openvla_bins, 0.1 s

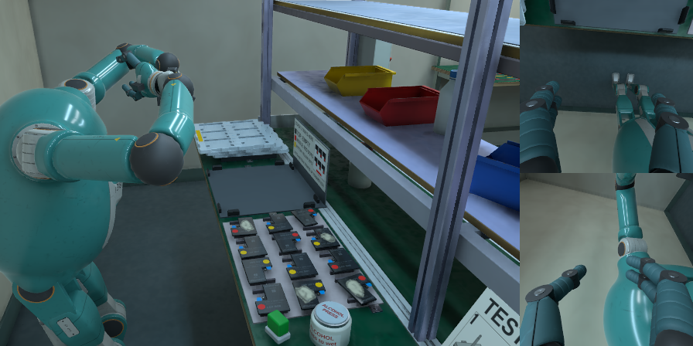R -357 -265 1176, -72 -30 63, 15 81 56, 56, tips 0 -38 146, 12 36 147, -12 36 147. L -296 -133 1502, -1 91 40, 24 39 -89, 126, tips 0 75 145, 12 -74 147, -12 -74 147. Base. Camera 709, 1 -91 -40

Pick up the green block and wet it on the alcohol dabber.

150 118 133 108 130 176 115 128 128 128 128 128 128 128 128 128 128 128 128 128 128 128 255 128 128 128 128 128 128 128 128 128 128 128 128
